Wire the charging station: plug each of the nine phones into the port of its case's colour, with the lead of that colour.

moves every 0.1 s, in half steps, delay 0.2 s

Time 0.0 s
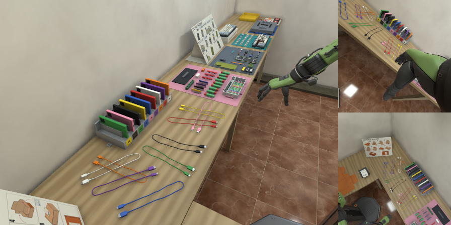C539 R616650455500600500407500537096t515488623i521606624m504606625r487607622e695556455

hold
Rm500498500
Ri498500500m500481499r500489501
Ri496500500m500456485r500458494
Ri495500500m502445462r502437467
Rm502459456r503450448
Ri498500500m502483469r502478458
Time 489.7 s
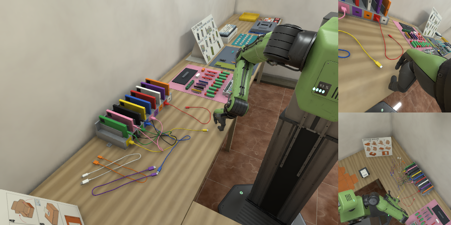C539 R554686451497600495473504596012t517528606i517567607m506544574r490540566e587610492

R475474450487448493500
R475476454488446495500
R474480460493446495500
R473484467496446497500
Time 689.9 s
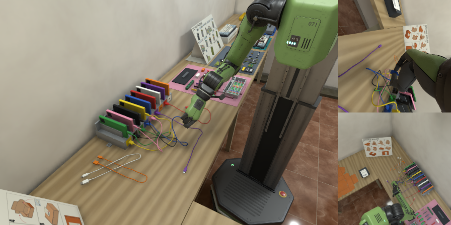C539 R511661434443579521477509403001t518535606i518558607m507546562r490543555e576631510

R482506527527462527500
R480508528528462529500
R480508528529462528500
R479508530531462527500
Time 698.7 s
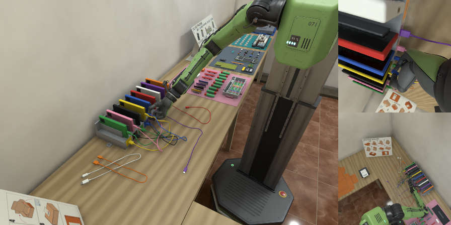C539 R467673462421495439496600497004t519534606i518560608m507546562r490543555e554611528

hold
Rt500501500
hold
hold
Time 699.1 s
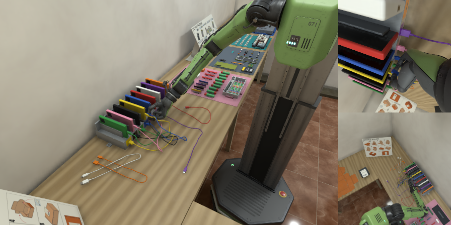C539 R467673461421495439496600497004t519534606i518560608m507546562r490543555e554612528

Ri500500499
hold
Rt499501499i500498499m499498512r500497510
R502500499t499504498i500496499m500498509r500497508
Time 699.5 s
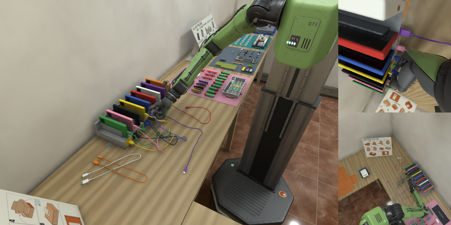C539 R467673461421495439496600497004t519534606i518560607m507546562r490543555e554612528

Ri501495499m500499503r500499503
Rm500500497r500500497
Rt501504499
R501500502m500500497r500501497
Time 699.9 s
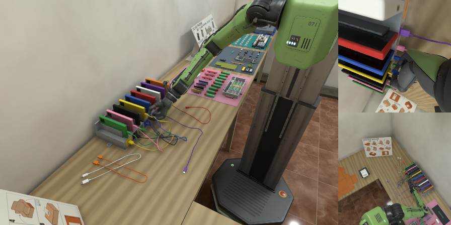C539 R467673461421495439496600497001t518535605i518559607m507543569r490541561e555612528

R502500504m500500497r500501497
R503500505m500500497
R506498508501498497500
R512498510503498496500t500504498i500495498m500501498r500501499
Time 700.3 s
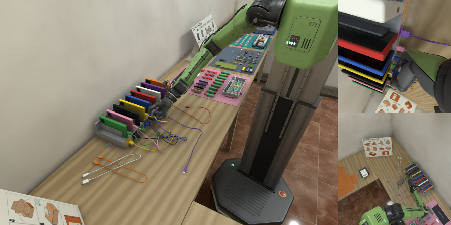C539 R467673462421495439496600497001t518535606i519559608m506543565r490542557e554611528

R513498513503498496500
R513498513503498496500
R510498511503498496500
hold
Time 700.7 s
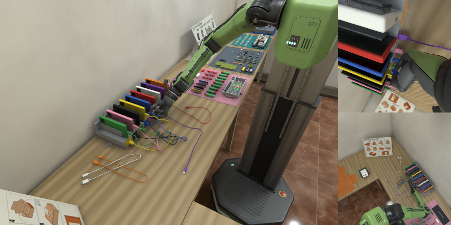C539 R470673465422499437499600499001t518535606i518558608m506544563r490543556e554608532

hold
hold
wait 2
R499500507
R501502515501500497500
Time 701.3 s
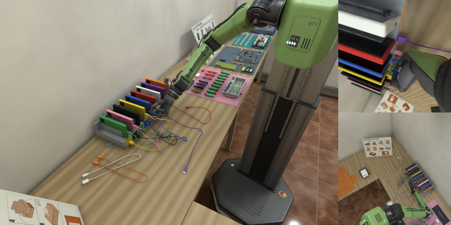C539 R470673465422500437500600500001t518535606i518558608m506544563r490543556e554607532

R500502518
R496500515502500499500
R495500512
R496500509
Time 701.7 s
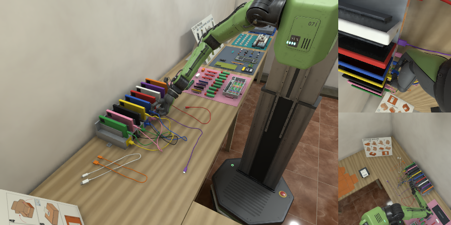C539 R470673468422501437501600500001t518535606i518558608m506544563r490543556e553604534

R499500507
R503500505502500499500
R504500504
R502498504
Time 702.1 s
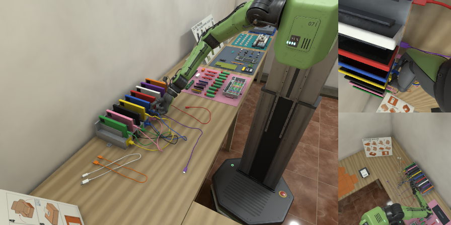C539 R469674470422502437501600501001t518535606i518558608m506544563r490543556e552603534

R502498504500500500500t502504499m500501499r500501499
hold
R503500501500500500500
hold
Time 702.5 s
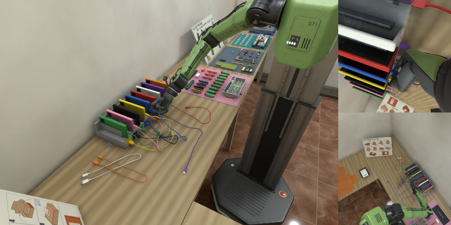C539 R470674470423503437502600502001t519535606i518559608m506545562r490543556e552602535

hold
hold
hold
R499500498
R500500496
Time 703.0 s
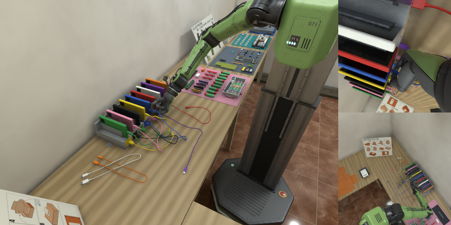C539 R470674470423503437502600502001t519535606i518558608m506545562r490544555e552602535

R505498493
R511498495502498499500
R513498503501486502500
R512498512503478505500
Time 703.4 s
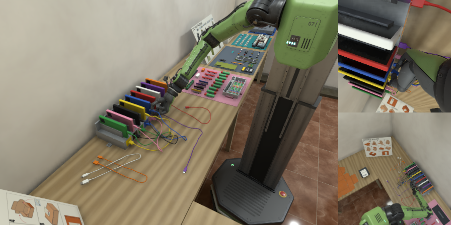C539 R471673469423503436502600502001t519535606i518558608m506545562r490544555e552603535

R509500513503480505500
R504500509501490502500
hold
R499498503
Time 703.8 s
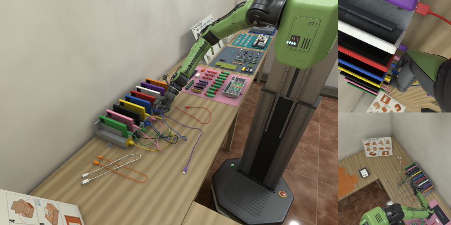C539 R473673472431502428499600503001t519535606i518558608m506545562r490544555e551600537

hold
R498500501
hold
hold
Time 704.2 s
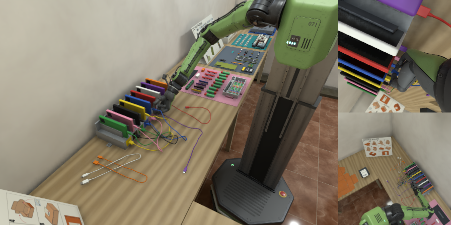C539 R473673472431502428499600503001t519535606i518558608m506545562r490544555e551599537

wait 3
R498500501502498504500t500507497i501494496
R498500501504494504500i501493496
R496500502504496504500t500508497
R497500504
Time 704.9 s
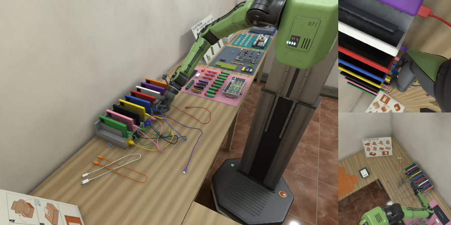C539 R472673472432502427498600504001t519536606i518558608m506545562r490544555e551599537

R496500502500504500500
R496500502501508497500
R494500501498508496500
R495500503496506497500t502508496i502492496
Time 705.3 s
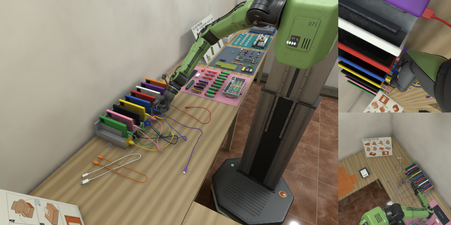C539 R472673472432502427497600506001t518536606i518558608m506545562r490544555e551600536

R496500502496504497500t503509495i502490495
Rt503511494i502489493
Rt503512493i502487492
Rt503514493i503486492
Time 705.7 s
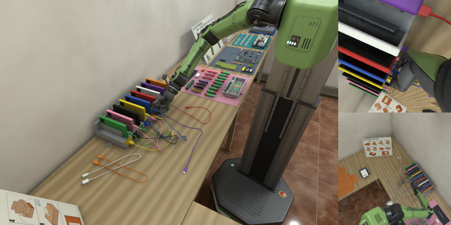C539 R471673472429502430500600504000t518537605i518558608m506545562r490544555e551600536

Rt503515492i503484490
R496500504
hold
hold
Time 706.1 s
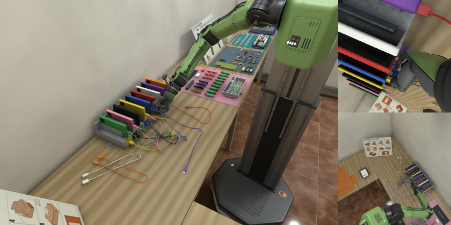C539 R471673472429502430500600504000t518537605i518558608m506545562r490544555e551600536

hold
R496500504
R496500504497502499500
R494500505496504497500
